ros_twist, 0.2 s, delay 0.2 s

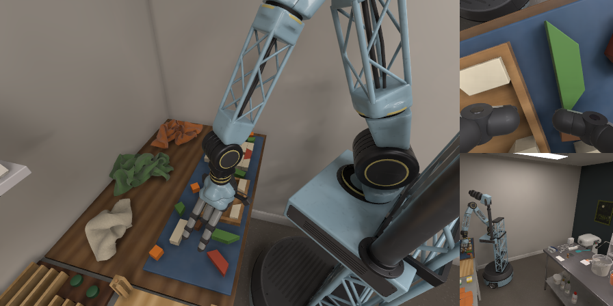R 327 357 70, 0 4 -100, -24 97 4, 30, tips 0 -28 158, 30 124 157, 0 25 160, -30 125 157. Camera 16 606 687, 56 -51 -65, -66 -75 3

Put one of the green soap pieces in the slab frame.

twist: {linear: {x: -0.027, y: 0.018, z: -0.015}, angular: {x: 0.03, y: -0.03, z: 0.18}}
gripper: {position: 0.030}
thumb: {thumb_x: 0.000, thumb_y: 0.000, thumb_z: 0.000}
index: {index_x: 0.000, index_y: 0.000, index_z: 0.000}
middle: {middle_x: 0.000, middle_y: 0.000, middle_z: 0.000}
ring: {ring_x: 0.000, ring_y: 0.000, ring_z: 0.000}
